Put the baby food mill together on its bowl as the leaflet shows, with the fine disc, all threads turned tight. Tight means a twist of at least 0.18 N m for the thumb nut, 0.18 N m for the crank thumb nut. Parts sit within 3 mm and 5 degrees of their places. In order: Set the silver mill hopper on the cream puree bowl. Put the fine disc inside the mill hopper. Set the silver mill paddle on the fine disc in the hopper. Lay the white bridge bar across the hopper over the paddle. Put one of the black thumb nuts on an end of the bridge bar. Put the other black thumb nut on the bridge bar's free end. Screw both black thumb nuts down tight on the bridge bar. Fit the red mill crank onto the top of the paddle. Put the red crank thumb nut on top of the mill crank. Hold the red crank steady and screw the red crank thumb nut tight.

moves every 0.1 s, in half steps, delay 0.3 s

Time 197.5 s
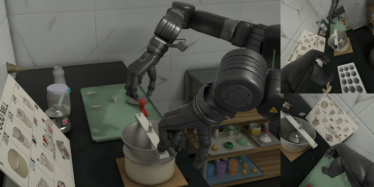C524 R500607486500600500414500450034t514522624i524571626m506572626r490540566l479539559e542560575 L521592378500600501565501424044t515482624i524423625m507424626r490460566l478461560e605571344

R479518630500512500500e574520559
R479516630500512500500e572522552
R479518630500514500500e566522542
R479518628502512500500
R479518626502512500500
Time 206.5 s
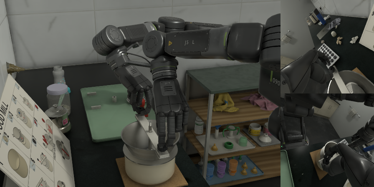C524 R498608461500600500579500439018t515530624i524563625m506564625r490542556l478541551e526566530 L512603413500600499484501599035t515478624i524429625m507428625r490460566l479461559e568540391

L504502500
Rt503511497m500496499r500501499
L502498500
Rt503512496 Lt500497500i500503500m500502500
R504498500500502500500t503513496i499493498m499495498 Lt500491500i500508500m500508500
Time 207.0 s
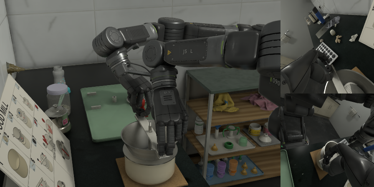C524 R498609460500600500579500439018t515530624i524563625m506564625r490542556l478541551e526566530 L512609413500600500484500599035t515478624i524429625m507428625r490460566l479461559e567543390

R504496498 L502496502502502500500t500498500i500501500m500501500
R504496498500502500500 Lt500493498i500503499m500503499r500500499l500500499
Lt501488497i499505499m499505499r500500497l500500497
Rt502511497i499494498m500496499 Lt501486496i499508498m499507498
Rt501509498i499495499m501498500l500501500 Li499506499r500500497l501500497
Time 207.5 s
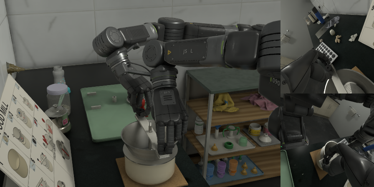C524 R498609460500600500578500438018t516531624i524563625m505564625r490543556l478541551e526566530 L512609413500600500485500599026t515473625i524433625m507432625r490460566l479461559e567543390

Lt501489497r500500497
R504496500500504500500m500497499 L504498498500504500500r500500497l501499498
R504496500500526500500 L504498498500526500500r500500497l500500498
R502498500500554502500 L502498498500554502500r500500497l500500498e520484474
R502498500500580502500 L502498498500580502500
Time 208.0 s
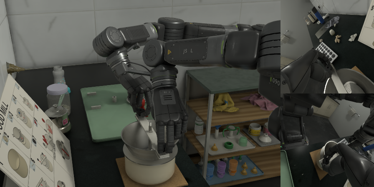C524 R498609460500600500578500437019t516530624i524564626m506564626r490543556l478542551e526566531 L512609413500600500486500599020t515469623i523435625m506435624r490460561l479461555e567543390

R502496500500596500500e519478588 L504498498500596500500t500489497i500506498r500499498l500499498
R502498500498600500500t503511497i499493498m500495498 L502498500500600500500
R502498498498598500500t503512496e526444562 L502498498500596500500e552502430
R502496498498590500500t503513496i498492497 L502498498500588502500t499489497r499499499l500499499
R502496500500582500500 L502498500502580502500
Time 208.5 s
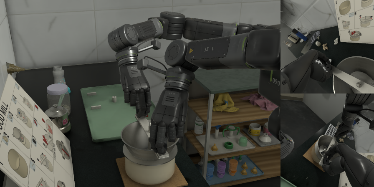C524 R498609460500600501527501404018t515531624i524564626m506565626r490543556l478542551e528564546 L512609413500600500547500589019t516469624i524435625m506435624r491459558l479460552e574539380

R502496500500576500500i498493498e522432500 L502498500502576500500e544518446
R502496498500574500500 L502498498500574500500r500499499
R504496500500574500500e514446478 L502498500500574502500
R502498500500576500500e500480474 L502498500502574500500
R502498500500578500500e488508472 L502498500502576500500
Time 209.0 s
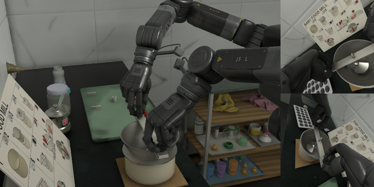C524 R498609460500600500458500409018t516531624i524563625m506564625r490543556l478542551e535548555 L512609413501600500593499538019t516469624i524435625m506435624r490458557l478459551e586542364

R500496500500578502500 L502498500500578500500
R500496500500580500500 L500498500500580502500t499494499i499504500m501503500r500499499
R502496500500582500500 L500498502500580502500e494562484
R502496500500582500500 L502498502500580500500t499492498i499505499e484580490
R502498500502586500500 L502498500500584500500t499489497m500503499e468584504
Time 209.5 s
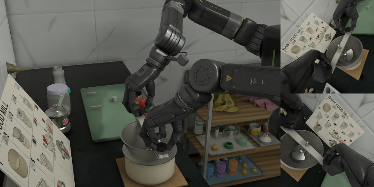C524 R498609460500600500407500463018t516531624i524564626m506564625r490543556l478542551e535542548 L512609413501600500593499463019t515469624i524435625m506435624r490458556l478459551e594549354

R502498500502594498500 L502500500500594500500t500488496i499505498m500504498
R502500502502602498500 L502500502500602500500t500492498i499504499m500503499
R502498502500606500500e501514406 L502498504500608500500t500491498m500504499
R504498502500600500500e509508414 L502498504500600502500t500490497i499506498
R504498502500582498500 L502498504500580502500t500489497m500505498
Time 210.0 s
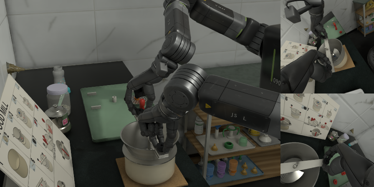C524 R498609460500600500408500540018t515531624i524564626m506564625r490543556l478542551e534538528 L512609413501600500540500408019t515469624i524435625m506435625r490457556l478459551e589567354

R506496502500560498500 L502498504498560500500t500487496i499507498m500506498e458490550
R504496504500542498500t501512497 L502498504498542500500
R504498504500526498500 L502498504498526500500
R504498502 Lt500489497i499506499m500504499
L502498502t500488497m500505499
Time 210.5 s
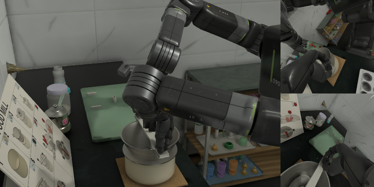C524 R498609460499600500459500591018t515531624i524564626m506564625r490543556l478542551e535541509 L512609413500600501468501405019t515469624i524436625m506435625r490457556l478459551e574570368

R502496502500500500500 Lt500487496i499507498
Lt500491498i499505499m500503499
R502498502t501507498i499496499m500497499 L502498502498502500500t500495499i499502499m500502499
R502498502500502500500t500501500i500499500m500499500 L502498502498504500500t500499500i499500500m500500499
R502498502500504500500t500499500i500501500m500501500 Lt500501500i500499500m500499500
Rt500499500i500502500m500502500 Lt500501500i500499500m500498500
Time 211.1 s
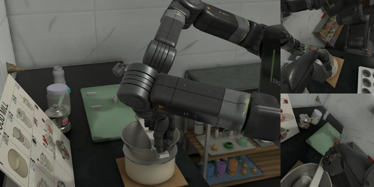C524 R498609460500600500467500594018t515531624i524564626m506564625r490543556l478542551e535543507 L512609413501600500460501408019t515470624i524436625m506435625r490457556l478459551e571569371

R502498502500488500500t500498500i500502500m500502500 L502498502500488500500t500502500i500498500m500498501
R502498502500464500500t500498500i500503500m500503500 L502498502500464500500t500502500i500497500m500497500
R502496502500436500500t501494500i500506500m500505500r500499502l500499501 L502498500500436500500t500506500i500494500m500496500r500501502l500501502e546498448
R502496502498412500500r500498506l501498505e498474562 L502498500500412502500t500505500i500496500m500496500r500502506l500502505
R502498502498398500500i500503500r500499505l500498504 L504496502500398502500r500501505l500501504
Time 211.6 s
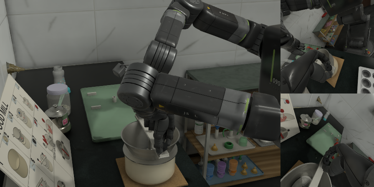C524 R498609460500600500462500592023t514528624i524566626m506567626r490543556l478542551e535543507 L512609413501600500465500406024t515472624i523433626m506433625r490457556l478459551e571569371

R502498504500396500500r500499503l501498506e499486586 L504496502500394502500r500501503
R502498504500398500500t500499500r500498504 L500496504502398500500r500502504l500500502e562464458
R502498504498408500500l501499504 L500498504502406500500
R500496502498414500500r500499503 L500496502500414502500r500501503e532448488
R500498502500418500500r500500502l500500501 L502498502500418502500r500500502l500500502
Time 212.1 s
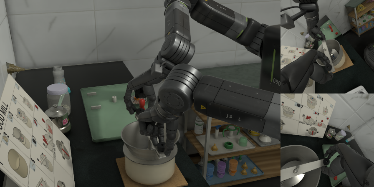C524 R499609460500600501406500533033t515523624i524572626m506572626r490541561l479539557e534538524 L512609413501600499546499411033t515477624i523429626m506429625r490459561l478460555e587567355

R500498502498420500500 L502496502500418500500
R502502504498422500500r500501501e504528564 L502498504502418500500r500499501e492454518
R500498502498420500500 L500496502500418500500l501501502
R500498502500420500500 L502496502500420500500e472462534
R498498502498422500500 L502496502500420500500
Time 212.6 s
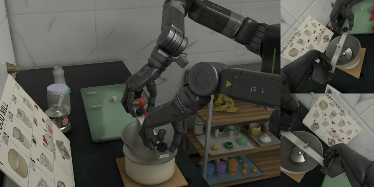C524 R499609460500600501410500457034t515522624i524572626m506572626r490540565l479539559e534541545 L512609413501600500595499469034t515477624i523429626m506429625r490460565l478460558e594555353

R500498502498422498500 L502498502500420500500
R500498500500422500500e480582510 L500498502500420500500e452476552
R500498500500418500500e474604490 L500498500498418500500
R500500502500410500500e474604468 L502498500498410498500
R502500502500402500500 L502498502500402498500
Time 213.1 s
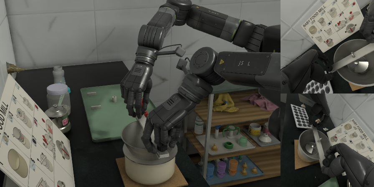C524 R499609460500600500461500408034t515522624i524572626m506572626r490540566l479539559e534551556 L512609413500600501591500541034t515477624i523429626m506429625r490460566l479461560e587546361

R502500500500396500500 L504500502500396498500
R502496498500400500500 L504500500500400498500e452506570
R504498498500416500500 L504500500500416498500e464496566
R504496498500438502500e494490432 L504496502500438500500e478494552
R504496500500456502500 L504496502500456500500
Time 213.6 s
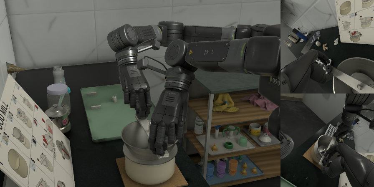C524 R498609461500600500544500410034t515522624i524572626m506572626r490540566l479539559e528572546 L512609413499600500529500596034t515477624i523429626m506429625r490460566l479461560e573543379

R504496500502472502500 L504498502500472500500
R502498500502486500500
hold
R502498500
hold
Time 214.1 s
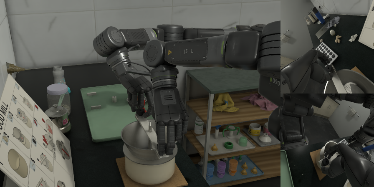C524 R499609460500600500579500439034t515522624i524572626m506572626r490540566l479539559e526571531 L512609413499600500484500599034t515477624i523429626m506429625r490460566l479461560e567543390

hold
R502498500500504502500t500502500i500496500m500498500 Lt500498500i500502500m500502500
R502498502t500507500i500493500m500494500 L500498500502502500500t500495500i500505500m500505500
Rt500505500i500493500 Lt500495500i500505500m500505500
Rt500504500i500493499m501494499 L502498500500502500500t500495500i500506500m500505500
Rt500504500m501495499 Lt500496500i500506500m500505500
Rt500504500i500498500m500496500 Lt500499500i500501500m500501500
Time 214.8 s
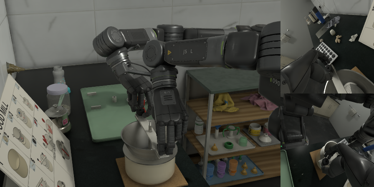C524 R498609460500600500578500438029t515525624i524568626m506569626r490540566l479539559e526571530 L512609413500600500484500599030t515475624i523431626m506431625r490460566l479461560e567543390

Rt500503499i499497499m500499499 Lt500494498i500501499m500502499r500500499l500499499
R502498500500506500500t501508498i499495499m499497499r500500498l500501498 L502498500500504500500t501489497i499503498m500503498r500500497l501500497
R502498500500528500500t501513496i499492497m500495497r500500497l501500497 L502498500500526500500t501487496i499505498m500505497l501500497
R502498500500554500500m500494498l501500497e504498556 L502498500500552500500r500500497l501500497e520484474
R504498502500578500500t502513497i498492498m500493498r500500497l501501497 L502498500500578500500t501488497i500506499m500506499r500500497l500500497
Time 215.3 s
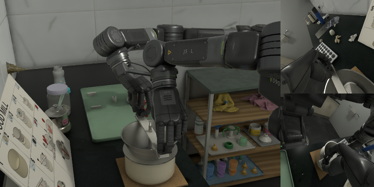C524 R498609461500600500578500438020t515528625i524563626m506564626r490540566l479539559e526571530 L512609413500600500485500599021t515472625i524436626m506435625r490460566l479461560e567543390

R504496502500596500500i498492498r499500497l500500498 L504498498500596500500t500488497m500506499
R502498500500604500500l500500498e521478584 L504496498500604500500i499507498r500500497l500500498e552492428
R502498500500604500500r500500497l500500498e522454568 L502498498500604500500t499488497l500499498
R502498500498596502500 L502498500500596500500r500499497l500499498
R502498500498588502500t503513496r500501497l500501498 L504498500502588502500
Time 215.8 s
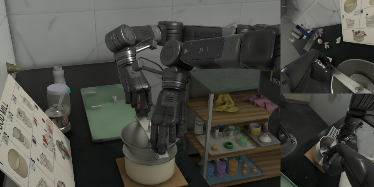C524 R498609461500600501535501406018t514530624i524563626m506564625r490540561l479540555e528571546 L512609413500600500538500593019t517470624i524437625m506437625r491460561l479461555e573540381

R502498500500584500500e512452508 L502498498502582502500e550524440
R502498500500582500500 L502498498502582500500t498488497r499499498l500499499
R502498500500582500500r500501499l500501499e504448476 L502498498500582500500
R502498500500582500500 L502498498502582500500
R502498500500582500500 L502498500502580500500r500498499l500499499
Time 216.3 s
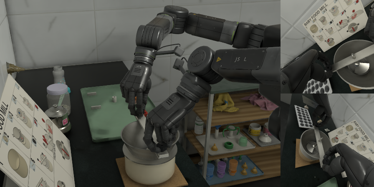C524 R498609461500600501452501412018t515530624i524562626m506563625r490541557l479540552e532559557 L512609413500600500595500532019t517470624i523437625m506437625r491459558l479460552e587543363

R502498500500582500500r499501499e492476442 L500498500502578502500
R502498500500580500500 L500498500502578502500
R502498500500580500500e493478428 L500498500502580500500e486576488
R502498500500582500500 L500498500500582498500e472584500
R502498500500590500500 L502498498500590498500
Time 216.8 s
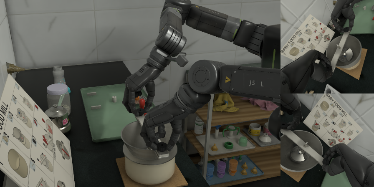C524 R498609461500600500405500468018t515530624i524562626m506563625r490542556l478541551e532549547 L512609413500600499591499459019t516470624i523437625m506437625r490457556l478458551e594551354

R502498502500596500500 L502498500500596500500
R502498502500602500500e501504408 L502498502502602500500
R502498502502600498500 L502498504502602500500
R502498502502584498500e509502428 L502498504500586500500
R502498502500564500500e512496448 L502498504500566500500
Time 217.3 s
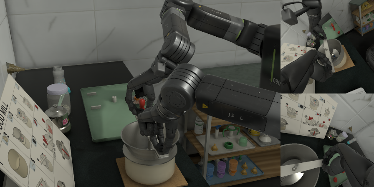C524 R498609460500600499411500545018t515529624i524562625m506562625r489542556l478541551e530546527 L512609413500600499535499406018t516470624i523437625m507436625r490457556l478458551e586568356

R504498502500546502500e514488458 L502498504498548500500
R504498502500530500500e512488468 L502498504498532500500
R502498502500516500500
Lt499488496i500505499m500506497
hold
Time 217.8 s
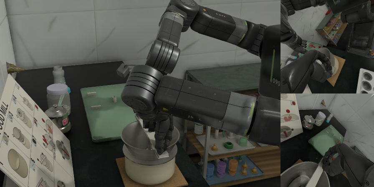C524 R499609460500600500460500592018t515529624i524562625m506563625r489542556l478541551e533546510 L512609413500600501466501406018t515470624i523437625m506436625r490457556l478458551e572570369

hold
hold
hold
hold
L502496504
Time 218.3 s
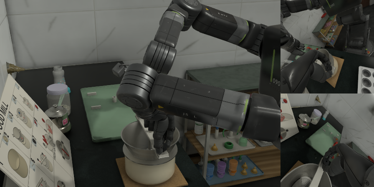C524 R499609460500600500467500594018t515529624i524562625m506563625r489542556l478541551e534545508 L512609413501600500461500408018t515470624i524437625m507437625r490457556l478458551e571570371

hold
L502496504500502502500
hold
Rt504513497i499493498r500501500 Lm499505498
Rt502506499i499497499m500497499 Lt500494498i499502499m500502499
R502498502498502500500t499500500i499500500m500501500r500499500 L502498502500502500500t500501500i500499500m501500500
R502498502498504500500t500499500i500501500r500499500 L502498502500504500500m500499500
Rt500498500i500501500m500501500 Lt500501500i500498500m500498500
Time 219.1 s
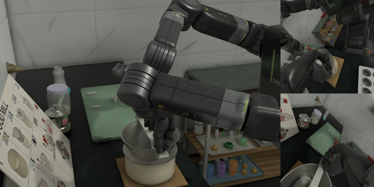C524 R499609460500600500467500594018t515529624i524562626m506563625r490543556l478541551e534545508 L512609413500600500460500408019t515471624i524437625m506437625r490457556l478458551e571570371

R502498502500484500500t500498500i500502500m500502500 L502496502500484500500t500502500i500498500m500498500
R502498502500458500500t500497500i500503500m500503500 L502496502500458500500t500503500i500496500m500496500e524498468
R502496502500430500500t500495500i500508500m500508500r500499502l500499503 L502498502500430500500t499505500i500494500m500495500r500501502l500501501
R502496502500408500500i500506500m500506500r500499506 L502498502500406500500m500495500r500502506l501502505e564494434
R502498502500398502500t501498500m500503500r500500505l501498504e501476580 L504498500500396500500t500502500r500502504l500502504
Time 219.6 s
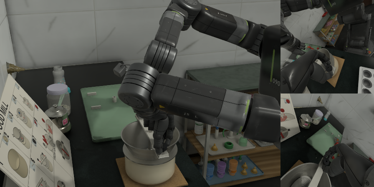C524 R498609460500600500460500592023t514527624i524565626m506565626r490542556l478541551e533545509 L512609413500600500467500406024t516474624i524435625m507434625r490457556l478458551e572570370

R502498504500396502500r500500503l501499504 L502496502500396500500r500503504l500500504
R502498504500402500500r500500502l501499504 L502498504500400502500r500502504l500501504e554462464
R500498504498410498500r500500502l500500504 L500498504502408502500l501501504
R500498504498414500500r500500502l500500502 L502498502502414502500e530452488
R500500502498416500500r500500502 L502498502500416500500r500500502
